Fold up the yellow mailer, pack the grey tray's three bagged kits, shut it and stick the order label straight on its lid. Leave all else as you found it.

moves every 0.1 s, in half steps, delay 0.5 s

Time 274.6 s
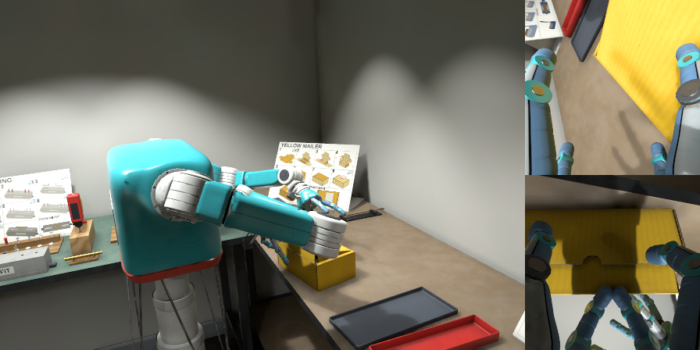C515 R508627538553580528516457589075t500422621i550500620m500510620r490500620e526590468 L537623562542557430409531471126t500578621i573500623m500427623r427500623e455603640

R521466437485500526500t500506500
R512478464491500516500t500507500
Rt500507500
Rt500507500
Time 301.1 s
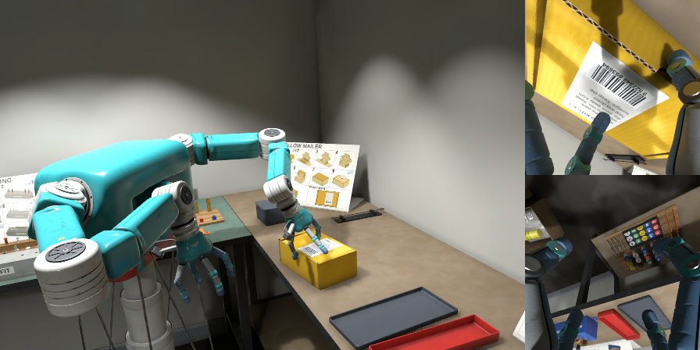C515 R457615460526596495581481555100t500443623i557500623m500556623r444500624e417570397 L526632544544589513416546473072t500573622i600500605m500488623r403500607e501565607

L467434487500498500500
Re500498500 L471416493499496504500t500499500e498450499
L477418508494492515500
L480430522490486526500
L483438532487484532500
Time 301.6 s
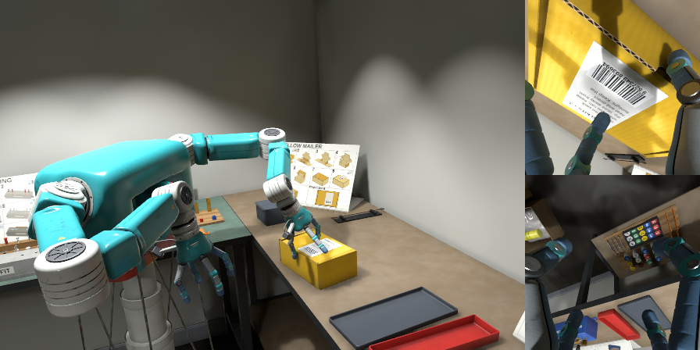C515 R457615460526596495581481555100t500443623i557500623m500556623r444500624e417570397 L524629543545589513416546473069t500570623i600500605m500488623r403500607e502563606

L482442534487484533500
L482444534485484531500
L484448530486484529500
L490466520493490519500
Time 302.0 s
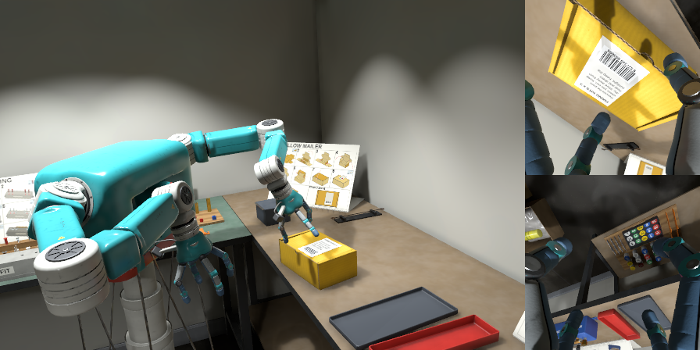C515 R457615460526596495581481555100t500443623i557500623m500556623r444500624e417570397 L518612543535593512413537466067t500568623i600500605m500488623r403500607e501554609

hold
L498496499
hold
hold
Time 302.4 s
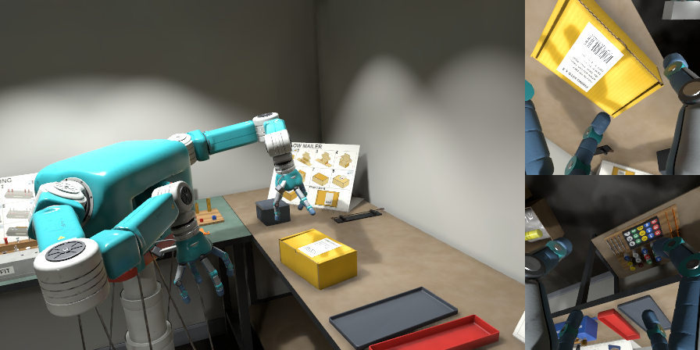C515 R457615460526596495581481555100t500443623i557500623m500556623r444500624e417570397 L514601550514599505412515454067t500568623i600500605m500488623r403500607e498550620

hold
hold
hold
hold
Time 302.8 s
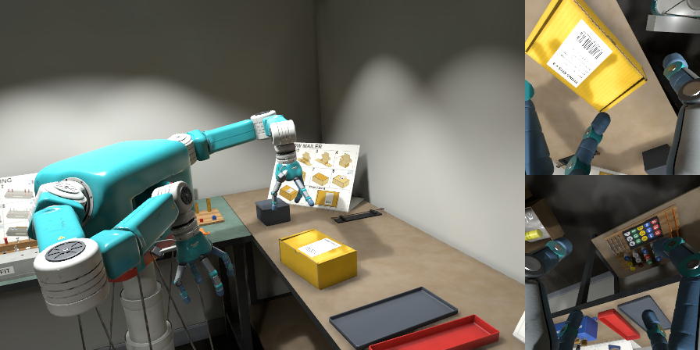C515 R457615460526596495581481555100t500443623i557500623m500556623r444500624e417570397 L513599551508600504413509452067t500568623i600500605m500488623r403500607e497549621

hold
hold
hold
hold
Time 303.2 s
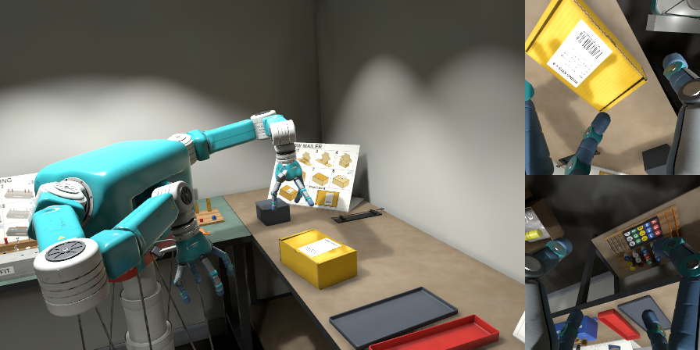C515 R457615460526596495581481555100t500443623i557500623m500556623r444500624e417570397 L513599551508600504413509452067t500568623i600500605m500488623r403500607e497549621

hold
hold
hold
hold
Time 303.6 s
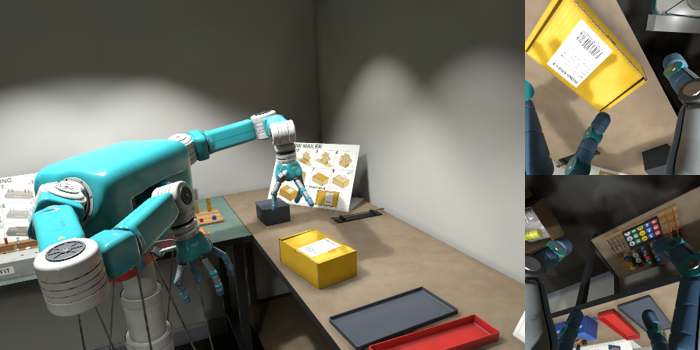C515 R457615460526596495581481555100t500443623i557500623m500556623r444500624e417570397 L513599551508600504413509452067t500568623i600500605m500488623r403500607e497549621

done
